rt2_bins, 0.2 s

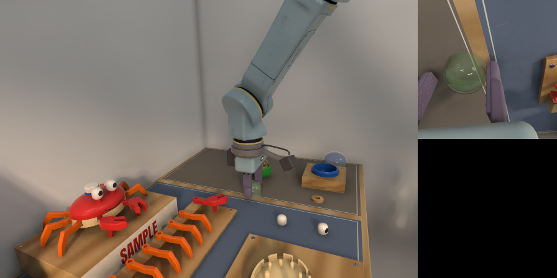R 527 -108 18, 0 0 -100, 0 100 0, 63. Camera 347 394 303, 45 -84 -29, -89 -46 -6

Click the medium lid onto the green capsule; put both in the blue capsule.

0 129 128 128 128 128 128 31
